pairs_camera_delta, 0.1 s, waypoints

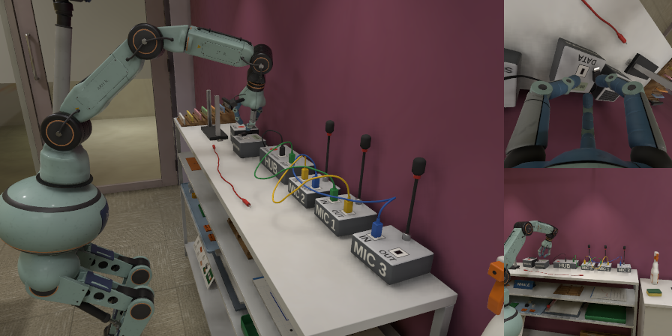R -18 -162 1294, -19 71 67, -21 -70 68, 28, tips 0 -22 147, 19 11 147, -19 10 147. Base. Camera 424, 0 -94 -35

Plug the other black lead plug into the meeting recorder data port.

position x=-2 y=-3 z=+15 rotation rx=-14.5 ry=+4.7 rz=+4.9 grip=+1 thumb thumb_x=+0 thumb_y=-1 thumb_z=+0 index index_x=+0 index_y=+0 index_z=+0 middle middle_x=-1 middle_y=+0 middle_z=+0 | base forward=+0 left=+0 turn_left=+0.0
